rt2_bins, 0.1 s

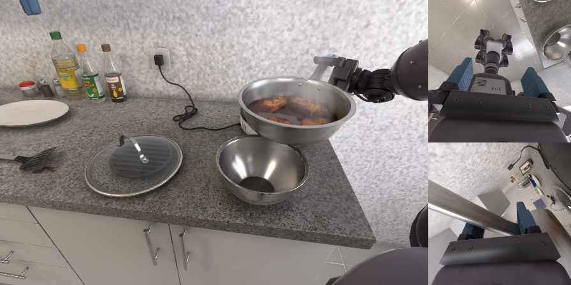R 547 -691 1125, 95 30 1, -15 51 -85, 61. L 460 -10 1333, 0 0 -100, 0 -100 0, 94. Camera 191 -54 1343, 65 -49 -58, -60 -80 0

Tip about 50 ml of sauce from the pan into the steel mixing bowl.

0 127 131 133 123 126 128 113 128 128 128 128 128 128 0
